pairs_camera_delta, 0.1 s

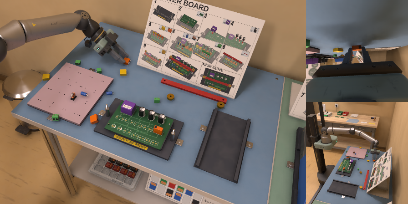R -123 -185 1142, 72 61 33, 32 -71 63, 28. Base. Camera 760, 6 -65 -76

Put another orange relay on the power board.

position x=+0 y=-3 z=-4 rotation rx=-0.3 ry=-0.3 rz=-0.1 grip=-28
